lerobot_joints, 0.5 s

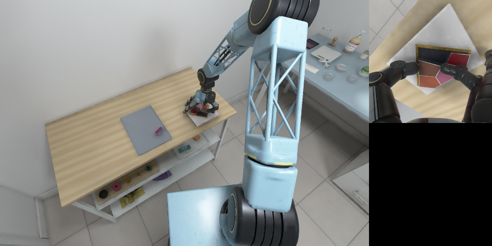R joints 15 46 18 108 -27 30 -50, 693 -8 39, 0 0 -100, 31 95 0, 39, tips 0 -33 158, 30 111 168, 0 29 160, -30 110 168. Torso joints 541. Camera 13 194 882, 58 -7 -81, -13 -99 0
{"j1.pos": 15.0, "j2.pos": 46.4, "j3.pos": 18.3, "j4.pos": 107.9, "j5.pos": -27.2, "j6.pos": 29.8, "j7.pos": -49.8, "grip.pos": 26, "thumb_x.pos": 0.0, "thumb_y.pos": -33.2, "thumb_z.pos": 158.3, "index_x.pos": 30.3, "index_y.pos": 110.8, "index_z.pos": 167.6, "middle_x.pos": 0.0, "middle_y.pos": 29.4, "middle_z.pos": 160.2, "ring_x.pos": -30.3, "ring_y.pos": 110.3, "ring_z.pos": 167.8, "t1.pos": 540.7}

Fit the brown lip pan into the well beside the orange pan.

{"j1.pos": 15.0, "j2.pos": 46.4, "j3.pos": 18.3, "j4.pos": 107.9, "j5.pos": -27.2, "j6.pos": 29.8, "j7.pos": -49.8, "grip.pos": 27, "thumb_x.pos": 0.0, "thumb_y.pos": -34.2, "thumb_z.pos": 158.3, "index_x.pos": 30.3, "index_y.pos": 110.7, "index_z.pos": 167.7, "middle_x.pos": 0.0, "middle_y.pos": 30.4, "middle_z.pos": 160.2, "ring_x.pos": -30.3, "ring_y.pos": 111.1, "ring_z.pos": 167.5, "t1.pos": 540.7}
